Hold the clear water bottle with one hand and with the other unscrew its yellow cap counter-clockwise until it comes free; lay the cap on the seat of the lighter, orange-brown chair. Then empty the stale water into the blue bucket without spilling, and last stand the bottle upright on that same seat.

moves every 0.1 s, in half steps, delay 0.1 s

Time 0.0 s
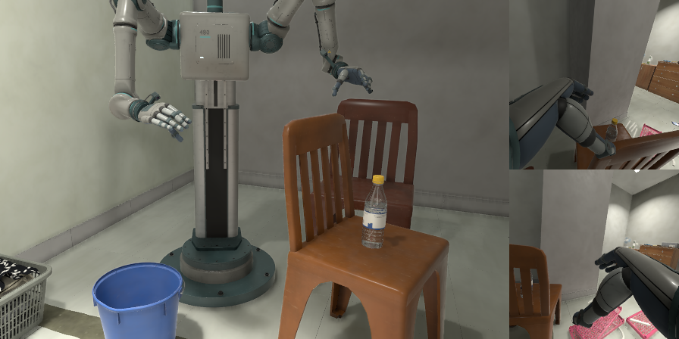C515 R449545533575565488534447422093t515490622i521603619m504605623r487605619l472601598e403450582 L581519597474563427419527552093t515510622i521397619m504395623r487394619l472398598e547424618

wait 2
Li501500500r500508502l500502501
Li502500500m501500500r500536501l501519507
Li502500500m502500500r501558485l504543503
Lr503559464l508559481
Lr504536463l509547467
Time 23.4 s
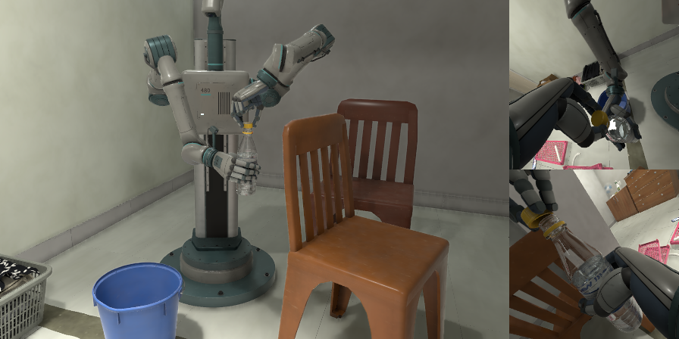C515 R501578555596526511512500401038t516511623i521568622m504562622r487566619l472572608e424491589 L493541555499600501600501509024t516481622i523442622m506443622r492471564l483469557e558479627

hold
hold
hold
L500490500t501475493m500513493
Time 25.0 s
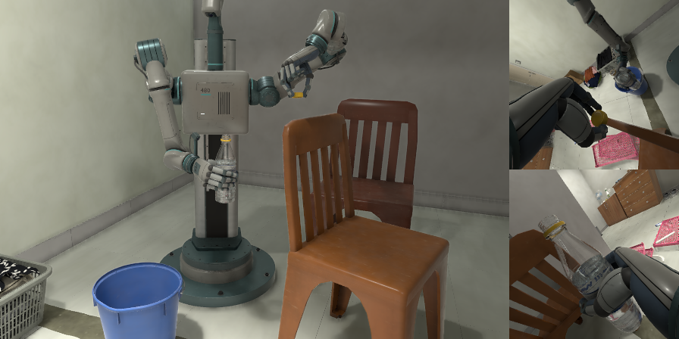C515 R479586552597526500500499400038t515512622i521568622m504562623r488566619l472572608e413496585 L535518544505595470599500514025t516481621i524441622m506443623r492471564l483469557e572489640

R395534485500520500500 L601524487491478496500t500488498
R396536487498520500500i500496500r500498500l502497500 L600534493491474498500
R398536487498520502500 L597542496494470501500e531546525
R400536487500520502500 L591552495496468503500e533560522
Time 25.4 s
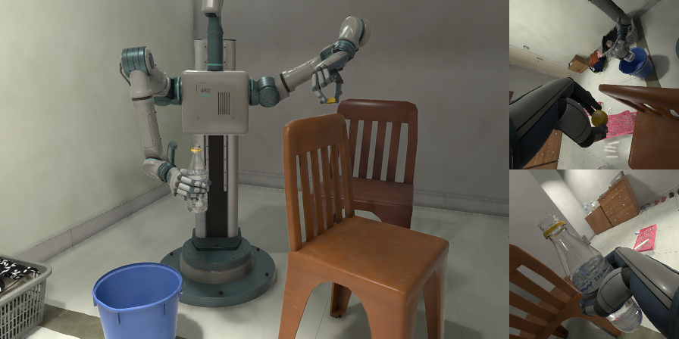C515 R456593548596526485485498401038t515512622i521568623m504562623r488567620l472572608e402503583 L557523541512593465595499531025t516482622i523441622m506443623r492471564l483469557e578496645

R400536487500518500500 L589560495497466505500e530564521
R400538487498518500500i499494499r500496499l501498500 L580566493497464505500
R398540487498518502500 L574570492495462507500
R402540486500518510500 L565574490495464507500
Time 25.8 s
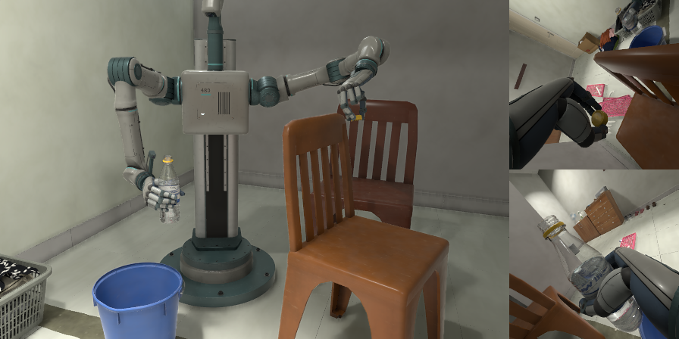C515 R434602545592526472472497404038t515512622i521569623m504562623r488566620l472572608e392511582 L576537539517593466584504554025t516482622i523441622m506443623r492471564l483469557e583509650

R404540488499518518500 L561580488495464507500
R406542487499518525500 L558584485498464509500
R406544487497516529500 L554586486498466511500
R406546485498516531500 L555590488500466510500
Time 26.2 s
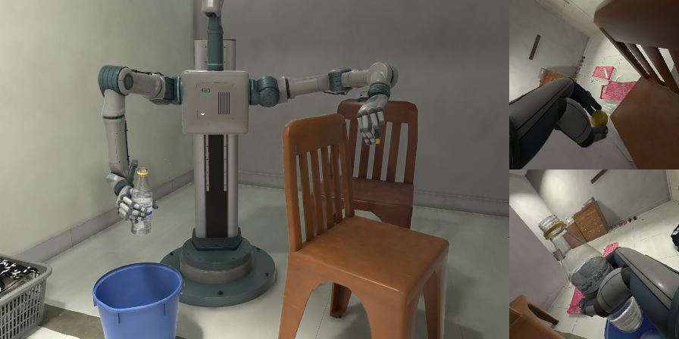C515 R413611541584537460460491409038t515512622i520568623m504562623r487566620l472572608e387516582 L589554536519593469566511574025t516482622i523441622m506443623r492471564l483469557e585516651

R408548487498516531500 L553594490502468510500
R412552488496514533500 L548596493504472511500
R414556488497512535500 L544598498509474513500
R416560488499508537500 L540598505513476514500
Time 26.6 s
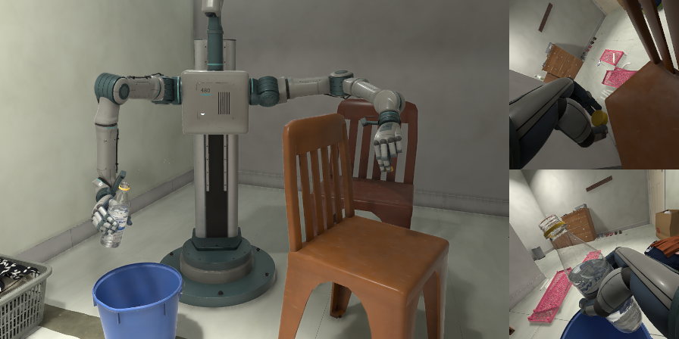C515 R392623538568554451455478414038t515512622i520568623m504562623r487566620l472572608e384525583 L600575534516596476546514588025t516482622i523441622m506443623r492471564l483469557e584517646

R418564487501504536500 L535598512513480514500
R422570488501502536500 L529598523515482513500
R429574491501500536500 L523600534517484515500
R444570492502500532500 L514596540515488513500
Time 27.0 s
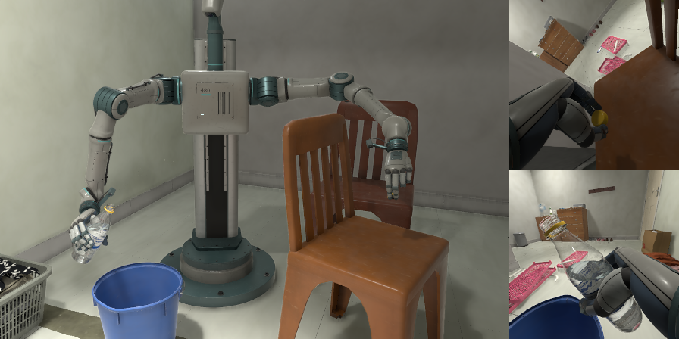C515 R374639535551569449460467415038t515511622i520568623m504562623r487566620l472572608e382538584 L608597539508599489531508595025t516482622i523441622m506443623r492471564l483469557e583522639

R454566493501502528500 L508594541512492510500
R466556494501502524500i501495499l500499500 L504584534510496508500
R477546498501502518500 L500574522507498505500
R485530499502500512500 L498554513e497536493
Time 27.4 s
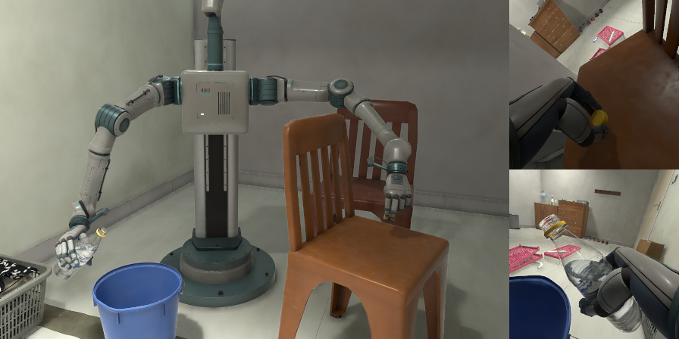C515 R365653533537578449467460415038t515511622i521568623m504562623r487566620l472572608e382551588 L609616547501600498526501597025t516482622i523441622m506443623r492471564l483469557e582528635

R492518500502500508500 L499534506
L501516504
R500500500
hold
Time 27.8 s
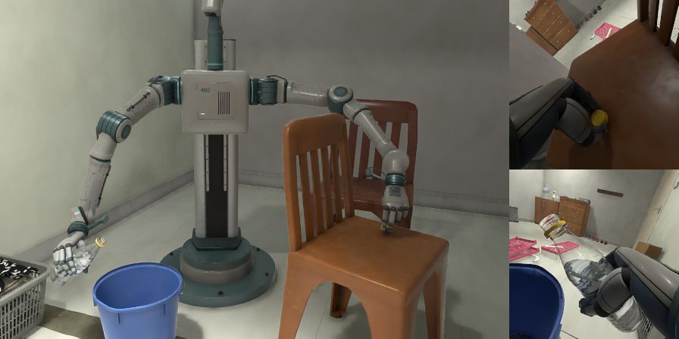C515 R363657533534580450468459414038t515511622i521568622m504562623r487566620l472572608e382553589 L609623548501600499525500597025t516482622i523441622m506443623r492471564l483469557e582532635

L500498502500500502500
hold
R500498500500500502500 L502500500
hold
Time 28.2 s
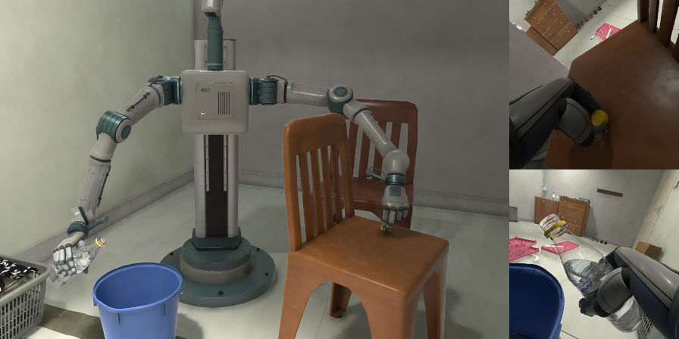C515 R363657533533580450468459414038t515511622i521568622m504562623r487566620l472572608e382553589 L609623548500600499525501597025t516482622i523441622m506443623r492471564l483469557e582532635

hold
hold
hold
R498496500
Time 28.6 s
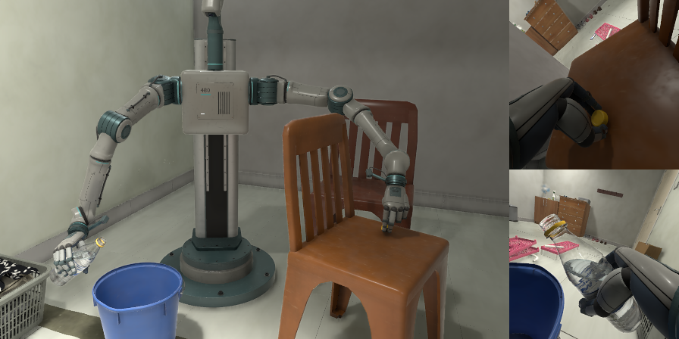C515 R363657533533580450469459414038t515511622i521568622m504562623r487566620l472572608e382553589 L609623548500600499525501597025t516482622i523441622m506443623r492471564l483469557e582532634

Rl501498500
hold
R500496502 Lt499487498i500502500
hold
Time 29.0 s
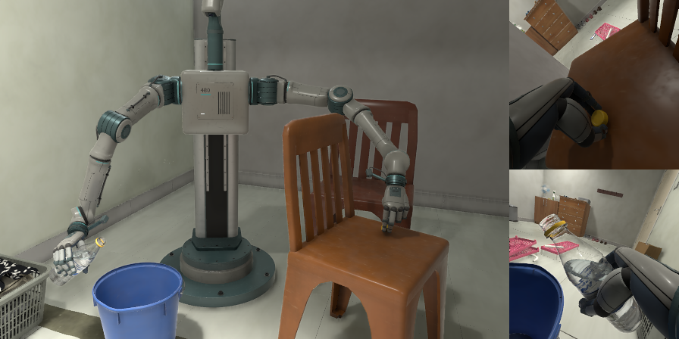C515 R363657533533580450469459414038t515511622i521568622m504562623r487566620l472572608e382553589 L609623548500600500525500597025t516482622i523441622m506443623r492471564l483469557e582532634

hold
L500502500
L500506500
L500510500
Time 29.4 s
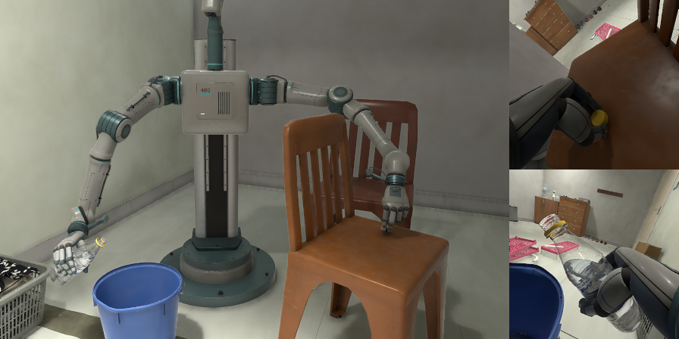C515 R363657533533580450469459414038t515511622i521568622m504562623r487566620l472572608e382553589 L609623548500600499525501597025t515482622i524441622m506442623r492471564l483469557e581532634

L500512500
L500510500e500516502
L500510500
L500512502
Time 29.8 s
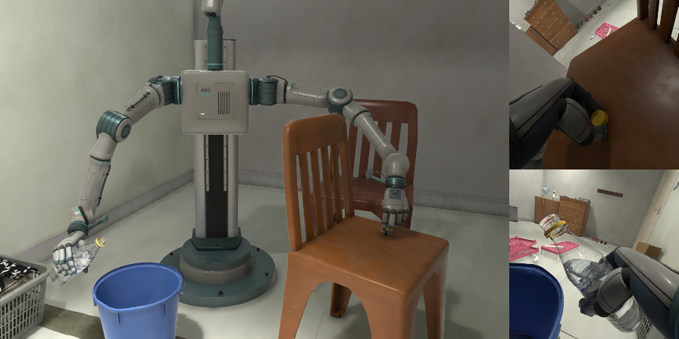C515 R363657533533580450469459414038t515511622i521568622m504562623r487566620l472572608e382553589 L609625547500600499525501597025t515482622i524441622m506443623r492471564l483469557e581535634

R500500500500500500500 L500498502
hold
hold
hold
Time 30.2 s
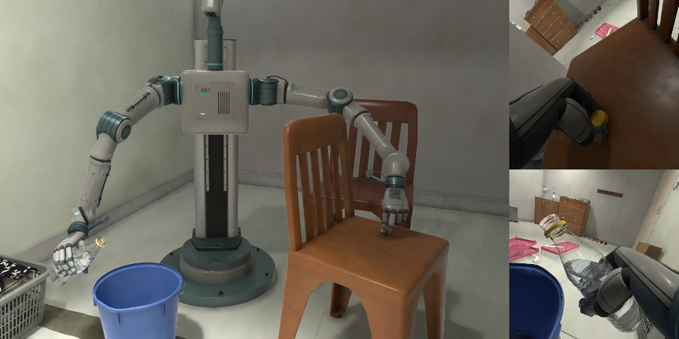C515 R363657533533580449468459414038t515511622i521568622m504562623r487566620l472572608e382553589 L609625548500600500525500597025t515482622i524442622m507443623r492471564l483469557e581534634

hold
hold
R498504500500498508500t498502500i500497500l500498500 L500502500t500493499i500501500m500504498r500500499
R496510501497498517500t498501500 Lt501500500i500501500m500501500r500500499l500500499
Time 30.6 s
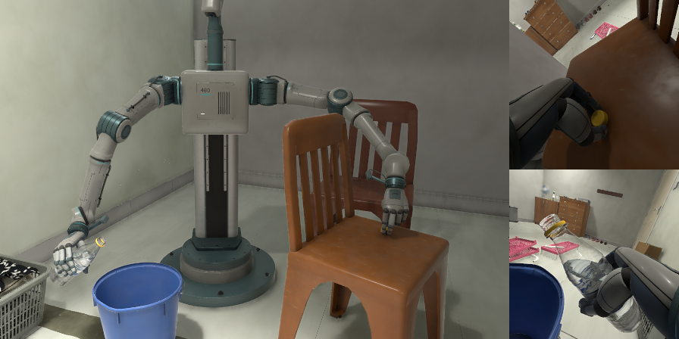C515 R363657533533580449469459415038t515511622i521568622m504562623r487566620l472572608e382554589 L609625548500600499525500597025t515482622i524442622m507443623r492471564l483469557e581534634

R494518503499498525500r500497499 Lt500502500i500498500m500498500r499500500l499500500
R494522501502498530500t498501499i500495499 Lt500504500i500495501m500495500r499500500l500500501
R492522502502500532500m501498499 Lt499508500i500485501m500482500r500500503l500500502
R492518502500500535500m501498500r500498500 L500498500t500516499i500475500m500473499r500499506l501501506
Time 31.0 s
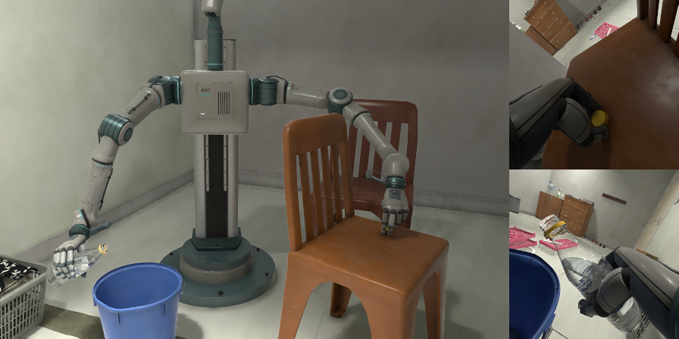C515 R361662534518584450479453414040t515509622i521568623m504561622r487566619l472571608e384557590 L609625548500600499525501597033t516486622i524438623m507439622r491471565l482469557e581534634

R494512501500500535500t498502500i500498500 L500488500t500509500i500480500m499471499l500500509
R496508503502500532500 L502474498t500499500i500488499m499484499l500500505
R496504503502500530500t498502500r501497499 L502450491498502498500t500494500m500497500r500499503l500498508
R498500500501500526500t500508499i500491499m500493498l501498500 L499428484497506496500m500503501r500499503
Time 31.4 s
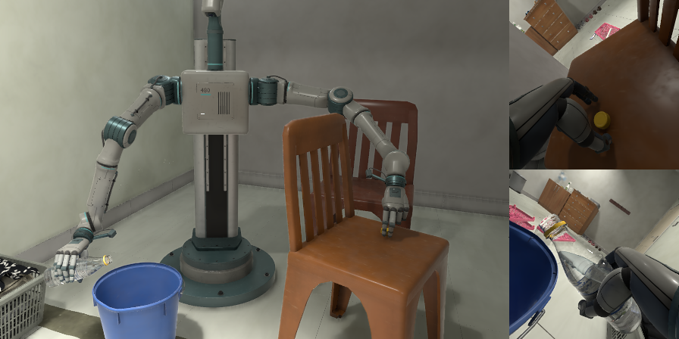C515 R359665534497587450490450414041t515508622i521568623m505562623r487566620l472571608e388558589 L609621547500600499525501597067t515494622i524415623m506410622r491470571l482469564e582532636

R498498500502500520500 L499408474495510495500r500499503l500498506
R496498501501500518500 L497398464492514491500m500502501r500499503l501499502
R498496500501500516500t499508499i499488499m500492499r500499500 L494398458490520490500l501499502
R500496500501500514500 L492402457488524490500r500500502
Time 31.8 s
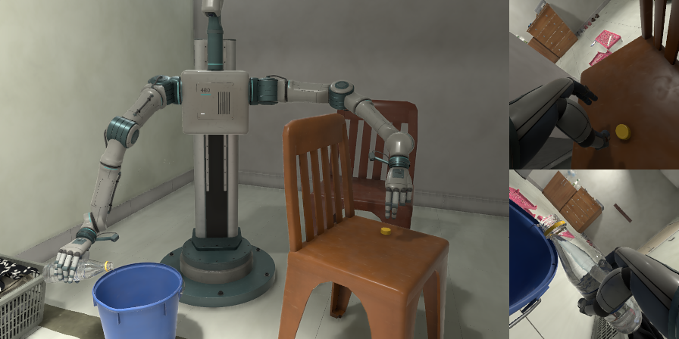C515 R358665534484585451498450414038t517511622i522569623m504560623r488565619l472570608e390557588 L608601541505600494534504594063t515491622i524414623m506413623r492469576l482468569e583525638

R500496500501500514500t499509499i499486498m500491498r500499500 L487402454488528488500
R498496500501500514500t499511498i500483497m500490497r500498499 L483402452487530486500
R498494500501500514500 L475402452487532486500
R500494500501500514500 L465406456490532488500
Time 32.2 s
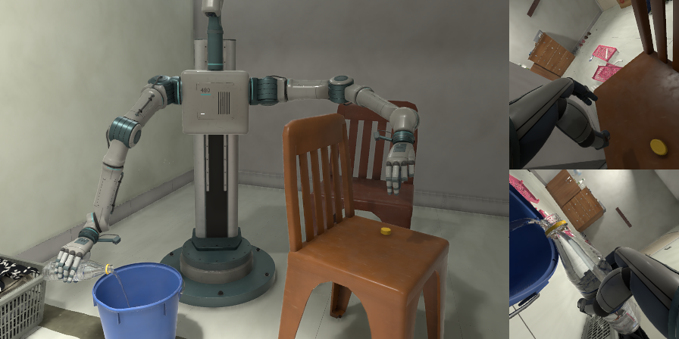C515 R357664534475583451503450413038t517511623i522570624m504559625r488565619l473569608e392557587 L605579530513598483554508584063t515491622i524414623m506414623r492469578l482468570e581520634

R502494500501500514500 L450410463490532488500
R500494500501500514500 L437418467491532487500
R500494500500500512500i499486497r500499500l500499500 L423432472494532491500
R502494500500502512500 L411444472495532493500
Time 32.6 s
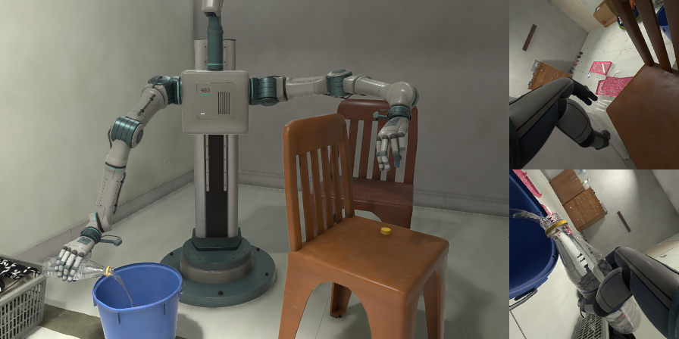C515 R357663534466580451509451413036t517512623i522568623m504559625r488565619l473569608e394557587 L594560522517595472573507568063t515491622i524414623m506414623r492469578l482467570e579514630

R504492499501500514500 L405454469495532495500
R504492501501500516500 L402462466497528496500
R504494501503500516500 L403468462497524496500
R506494501501500516500 L401470460498522498500
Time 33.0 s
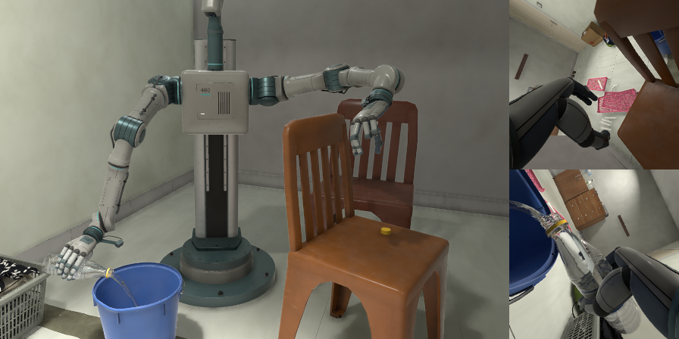C515 R357662534457576452514453413035t517513623i522567623m504559625r488565619l473569608e397556586 L573551515514593466587505550063t515491622i524414623m506414623r492469578l482467570e574509623

R506492499501500516500 L401472462498518500500
R508492500501500516500 L401472464498514502500
R510490500501500518500 L401470464499510504500
R510490500500500520500 L400468466499506506500
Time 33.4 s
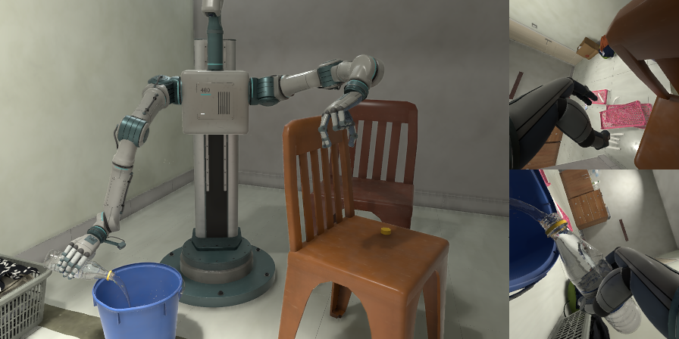C515 R358660534448571452520455413035t517513623i522567623m504559625r488565619l473569608e400556585 L551544507509593464592506538063t515491622i524414623m506414623r492469578l482467570e566506614

R512490498500500520500 L399472472500500508500
R514490499500500522500 L396480477502496510500
R518490501500500522500 L395492481504490511500
R518490501502500520500 L393508486509482513500e470484481
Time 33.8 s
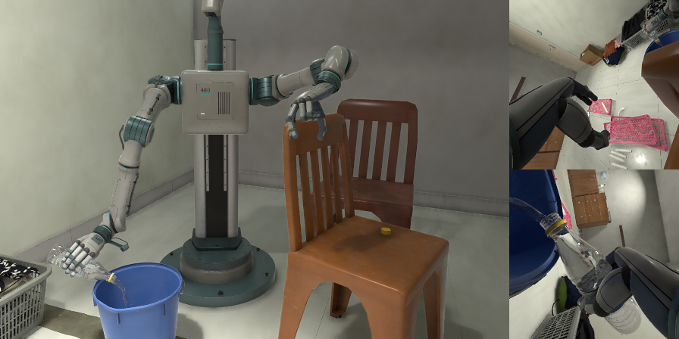C515 R360658534437561452527459413035t517513623i522567623m504559625r488565619l473569608e406556584 L528539501504594465591511539063t515491622i524414623m506414623r492469578l482467570e559503607

R516492499501500518500 L398522491513476514500
R514492499501500516500 L407530495515472513500
R513494502501500514500 L422536497518470511500
R512496500500500512500 L435536498520470508500
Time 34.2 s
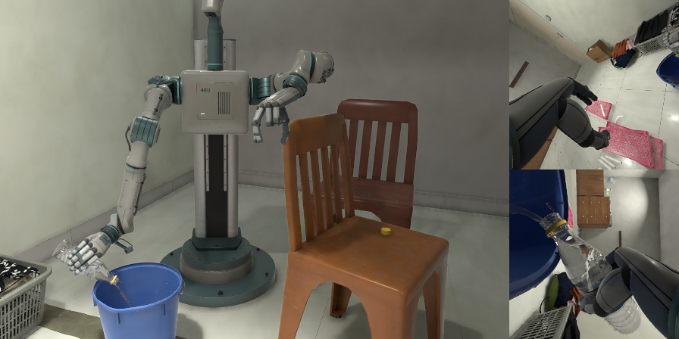C515 R363656534430553453532464412035t517513623i522567623m504559625r488565619l473569608e410556584 L506544499499597475581515556063t515491622i524414623m506414623r492469578l482467570e552501603

R510498498500500508500 L443536499521470504500
R506496499499500506500 L453534499521470502500
R504498501501500506500 L463526499518474501500
R504498501501500504500 L474520501516480499500
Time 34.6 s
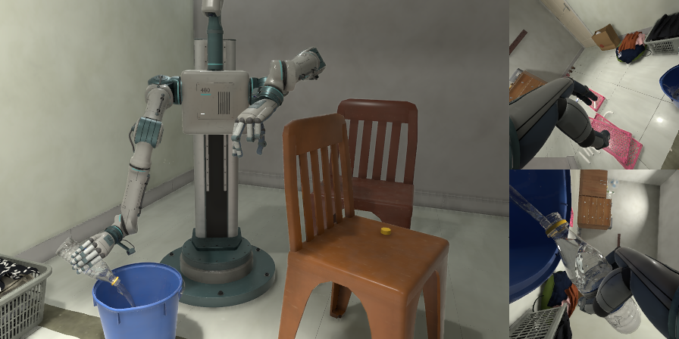C515 R365655534426548452534466412035t517513622i522567623m504559625r488565619l473569608e412557585 L495552499499600491566507574063t515491622i524414623m506414623r492469578l482467570e542498599

R502500500500500502500 L480514500512484500500
R500500500 L484512499508486500500
L492506500506492499500
hold
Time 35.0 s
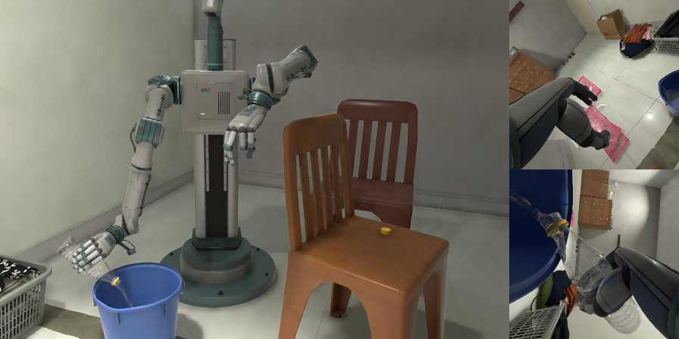C515 R365655534425547453535467412035t517513622i522567623m504559625r488565619l473569608e412557585 L490555499500600499557501582063t515491622i524414623m506414623r492469578l482467570e537498597

hold
hold
hold
hold
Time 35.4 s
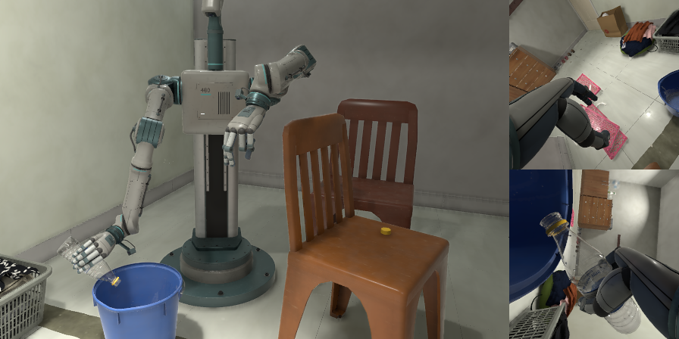C515 R365655534425547453535467412035t517513622i522567623m504559625r488565619l473569608e412557585 L490555499500600500557500582063t515491622i524414623m506414623r492469578l482467570e537498597

hold
R500502500
hold
hold
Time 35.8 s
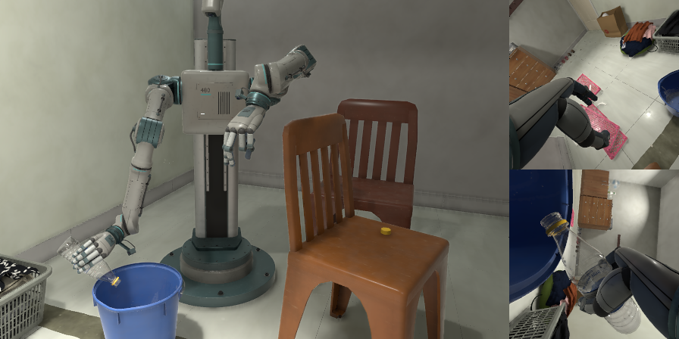C515 R365655534425547453535467412035t517513622i522567623m504559625r488565619l473569608e412557585 L490555499500600500557500582063t515491622i524414623m506414623r492469578l482467570e537498597

hold
hold
hold
R502494500499500496500
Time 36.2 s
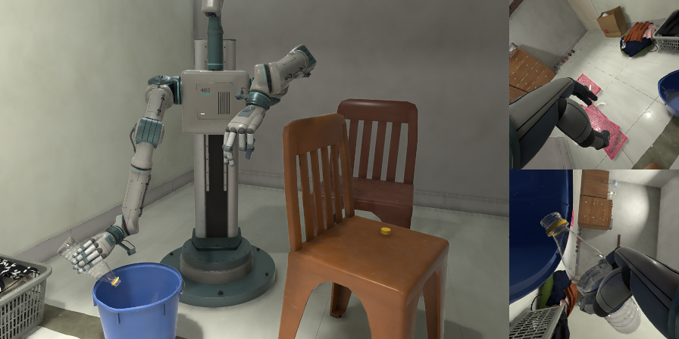C515 R365655534425547453535467412035t517513622i522567623m504559625r488565619l473569608e412557585 L490555499500600500557500582063t515491622i524414623m506414623r492469578l482467570e537498597

R504486497500500492500i499487498
R509472494499500484500t498508499
R513462495499500474500
R523456492500500467500m500491497
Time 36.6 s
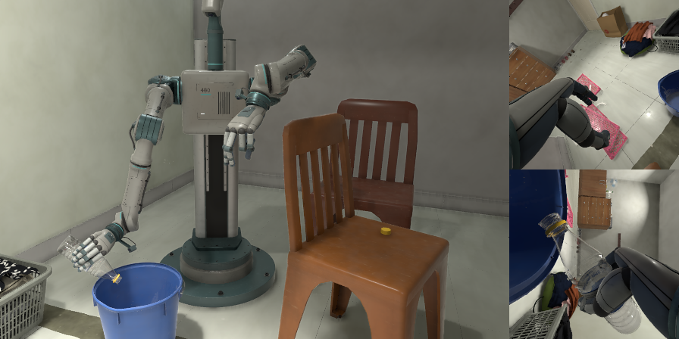C515 R367651533430553452532463413038t517512623i522571624m504559625r488565619l473569608e412550582 L490555499500600500557500582063t515491622i524414623m506414623r492469578l482467570e537498597

R530454488499500464500
R536454487499500462500t499509498
R538458487499500462500
R542462486499500464500
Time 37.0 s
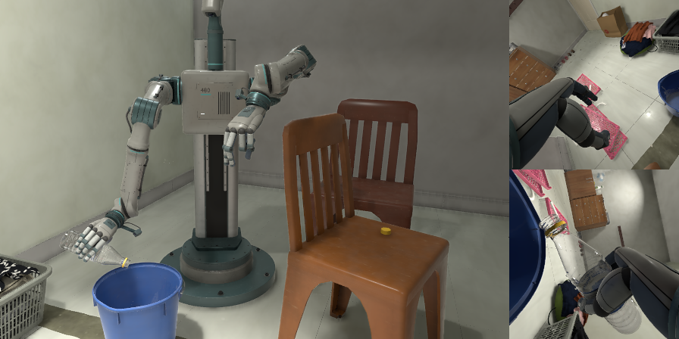C515 R374642531447570452521456413038t517512623i521571624m503559625r488565619l473569608e411535578 L490555499500600500557500582063t515491622i524414623m506414623r492469578l482467570e537498597

R544464484499500464500
R548468483499500462500
R548472483499500462500
R550472482499500462500
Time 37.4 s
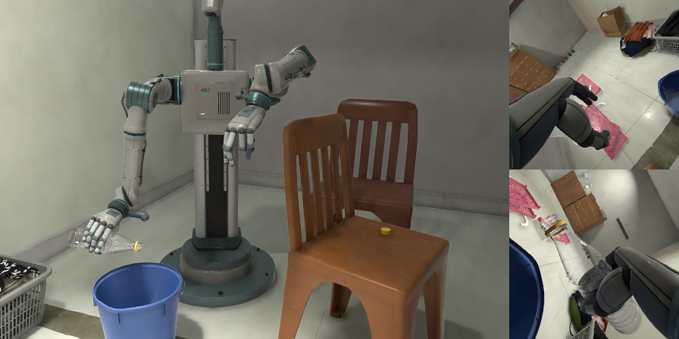C515 R385635528469582451507451413038t517512623i521571624m503559625r488565619l473569608e407524578 L490555499500600500557500582063t515491622i524414623m506414623r492469578l482467570e537498597

R550474482499500464500
R552476482499500462500e471468506
R552478482499498462500e469474506
R554478482499498462500e471482506
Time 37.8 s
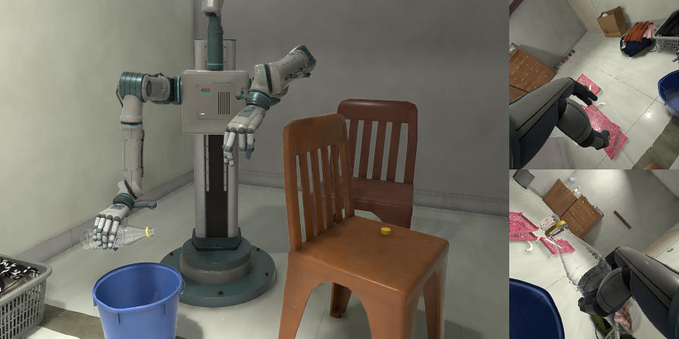C515 R397630524493587450493450414038t517512623i521571624m503559625r488565619l473569608e402517579 L490555500500600500557500582063t515491622i524414623m506414623r492469578l482467570e537498597

R554480482499498464500
R555482479499500464500
R557484481501500461500
R559484481499498462500
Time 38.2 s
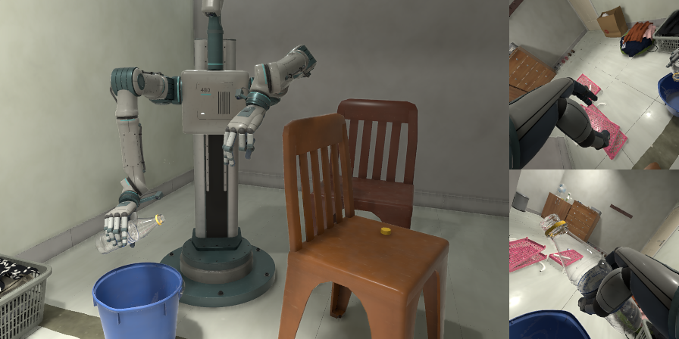C515 R410625520518585450480453414038t517512623i521571624m503559625r488565619l473569608e397515580 L490555499500600500557500582063t515491622i524414623m506414623r492469578l482467570e537498597

R559482479499498462500
R561484480499498464500
R563484480499500462500t500508499m501491497r499500500l499500500
R565486479499498462500
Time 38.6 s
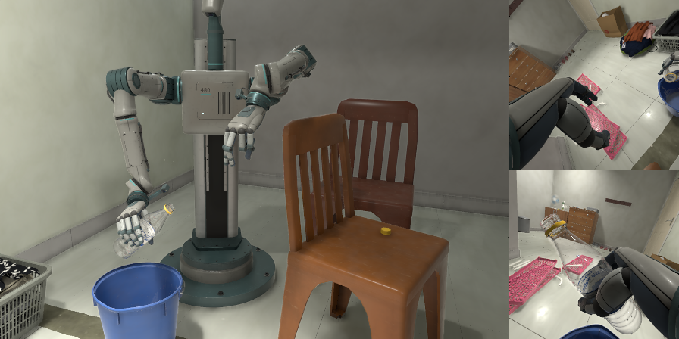C515 R425622515541576450468460414038t517512623i521571624m503559625r488565619l473569608e394518580 L490555499500600500557500582063t515491622i524414623m506414623r492469578l482467570e537498597

R567486477499498462500l500499500
R567486479499500464500
R571484478499498464500
R575484476499498462500
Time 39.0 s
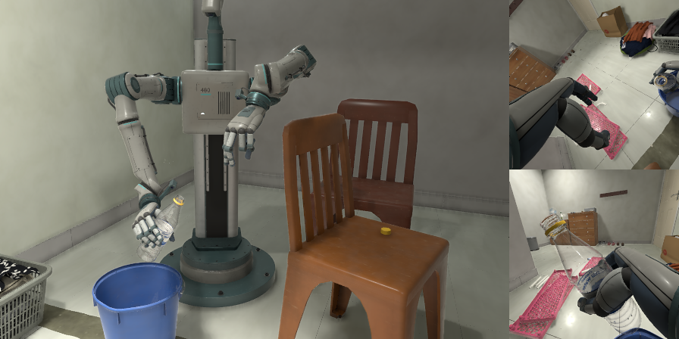C515 R441618511561561450459470414038t517512623i521571624m503559625r487565619l472569608e395523580 L490555499500600500557500582063t515491622i524414623m506414623r492469578l482467570e537498597

R579484475499498462500
R585482474499498462500
R588478473497500464500
R594474470498500466500
